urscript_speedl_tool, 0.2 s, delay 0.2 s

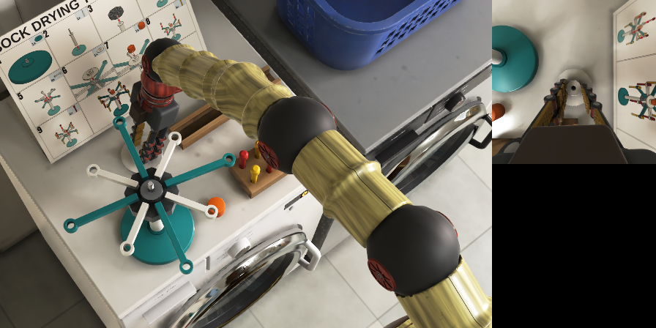R -141 1464 692, -21 96 -18, -62 1 78, 31. Base. Camera 1496, 5 91 41, 100 -5 0

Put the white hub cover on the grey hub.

speedl(in_tool([0.004, 0.023, -0.058, 0.00, 0.00, 0.00]), a=5)
rq_move(213)
set_base([0.000, 0.000, 0.00])
